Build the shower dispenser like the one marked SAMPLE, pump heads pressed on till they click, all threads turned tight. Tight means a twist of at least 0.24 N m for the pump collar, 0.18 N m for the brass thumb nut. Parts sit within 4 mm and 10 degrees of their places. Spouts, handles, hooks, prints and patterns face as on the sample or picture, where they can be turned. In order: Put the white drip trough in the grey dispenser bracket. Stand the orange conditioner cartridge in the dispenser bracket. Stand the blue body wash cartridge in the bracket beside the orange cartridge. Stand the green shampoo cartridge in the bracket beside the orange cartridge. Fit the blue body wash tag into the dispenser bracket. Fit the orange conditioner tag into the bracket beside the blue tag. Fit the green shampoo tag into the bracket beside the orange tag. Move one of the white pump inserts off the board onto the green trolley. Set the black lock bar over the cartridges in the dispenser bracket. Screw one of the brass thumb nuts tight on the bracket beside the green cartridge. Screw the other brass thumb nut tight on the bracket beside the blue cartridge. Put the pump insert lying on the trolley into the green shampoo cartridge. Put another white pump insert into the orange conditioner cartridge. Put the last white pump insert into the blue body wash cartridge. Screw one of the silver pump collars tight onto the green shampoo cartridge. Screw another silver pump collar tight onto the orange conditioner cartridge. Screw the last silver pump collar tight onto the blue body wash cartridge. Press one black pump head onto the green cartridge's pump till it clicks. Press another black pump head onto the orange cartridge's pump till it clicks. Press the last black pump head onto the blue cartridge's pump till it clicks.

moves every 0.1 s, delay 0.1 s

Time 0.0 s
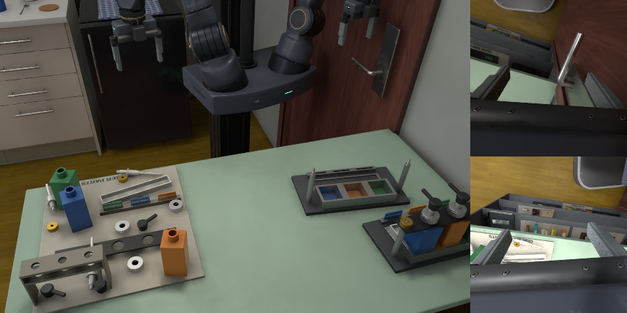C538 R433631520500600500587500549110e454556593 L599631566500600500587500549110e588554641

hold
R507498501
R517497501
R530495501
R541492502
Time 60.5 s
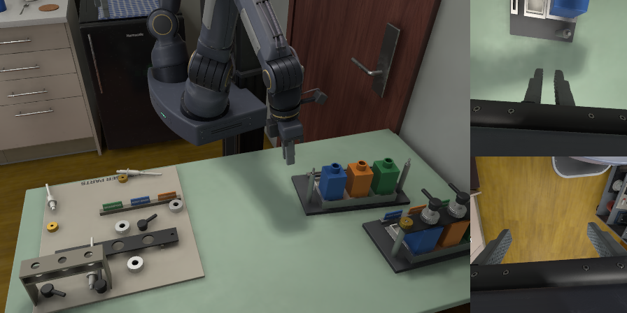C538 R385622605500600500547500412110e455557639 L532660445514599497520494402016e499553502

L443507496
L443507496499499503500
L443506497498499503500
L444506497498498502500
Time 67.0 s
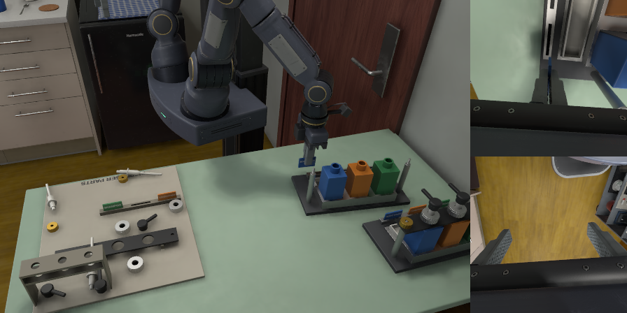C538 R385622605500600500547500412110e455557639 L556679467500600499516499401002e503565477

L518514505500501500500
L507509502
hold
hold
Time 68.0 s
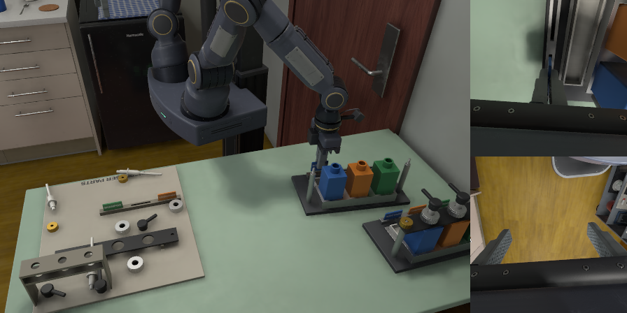C538 R385622605500600500547500412110e455557639 L561683469500600499515499401002e507569473

hold
L500500500
L500502499
L499504499501500500500
L499505500
L500505501
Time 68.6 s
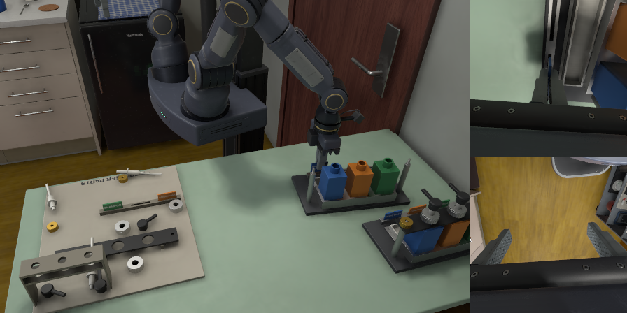C538 R385622605500600500547500412110e455557639 L561684468500600500515500401002e507569473

L500505501
L500505501e505500502
L499504501e506499504
L499504500
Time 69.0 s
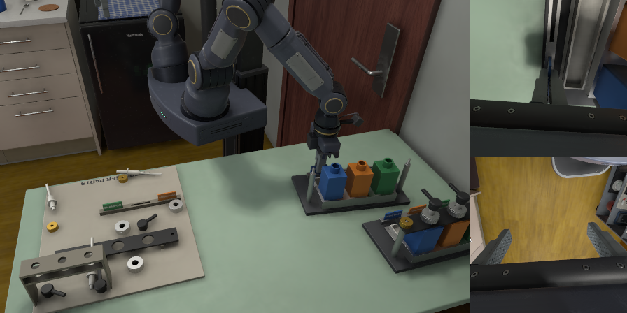C538 R385622605500600500547500412110e455557639 L561687469500600500515500401002e509570472

L500504500
L500504500
hold
hold
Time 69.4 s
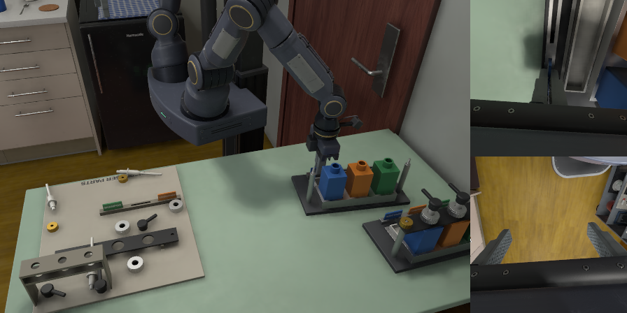C538 R385622605500600500547500412110e455557639 L561688469499600500515500401002e510571472

L500499500
hold
hold
L499500501
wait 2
L499500501500500500511
hold
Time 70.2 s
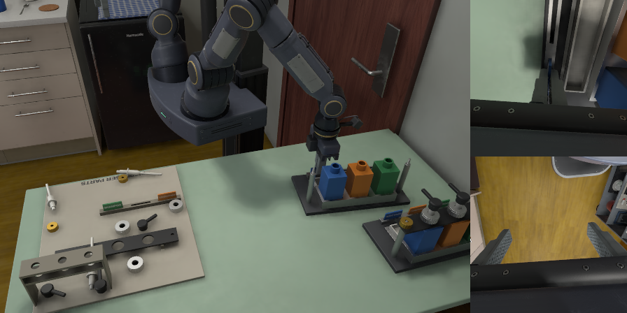C538 R385622605500600500547500412110e455557639 L561688468500600500515500401002e510571472

hold
L500499500
L500493500
L499482500
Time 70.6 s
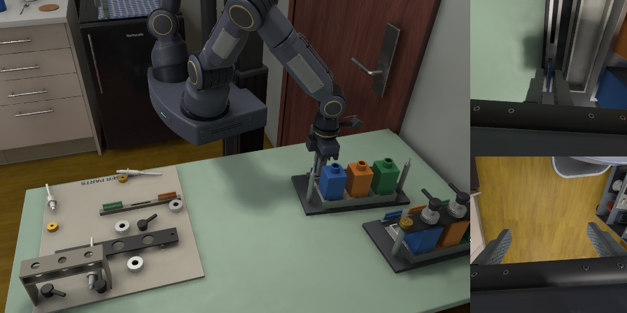C538 R385622605500600500547500412110e455557639 L561688469500600500515500401013e510571472

L488478496
L470480489499499498500
L454487483499498497503
L449492482499498497500
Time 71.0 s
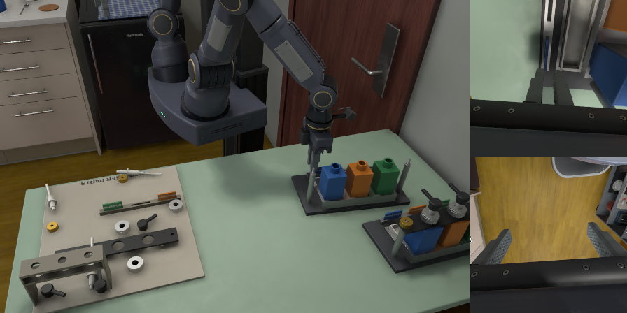C538 R385622605500600500547500412110e455557639 L550680464502600499517499401013e501562481

L447495481499498497500
L449496480499498497500
L447497480499498497500
L447498481499497496500
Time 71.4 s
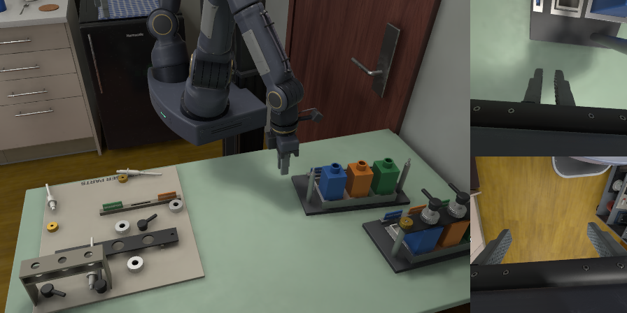C538 R385622605500600500547500412110e455557639 L528678456507600498519497402016e497556493

L447498483499497496500
L447497484499497497500
L446497486499497497500
L446498487499497497500
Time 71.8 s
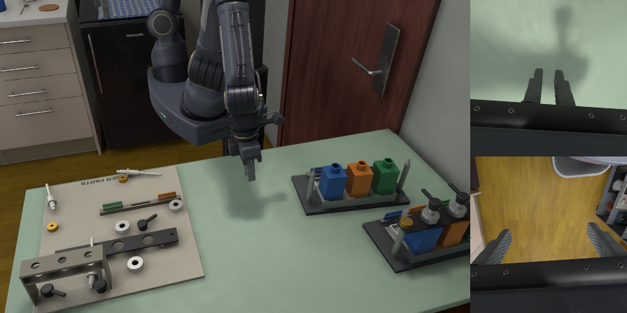C538 R385622605500600500547500412110e455557639 L506677449513599497522494403016e497555495

L446498489499498497500
L444498491499498497500
L445498494498497497500
L446498496498497497500
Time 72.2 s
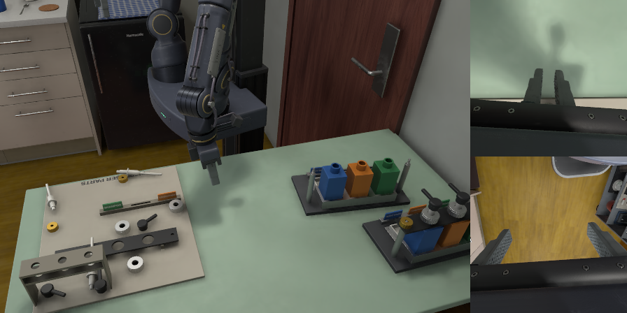C538 R385622605500600500547500412110e455557639 L483677445518598495524491403016e493556490

L446499497499498497500
L445500496499498497500
L451503497499498497500
L464506498
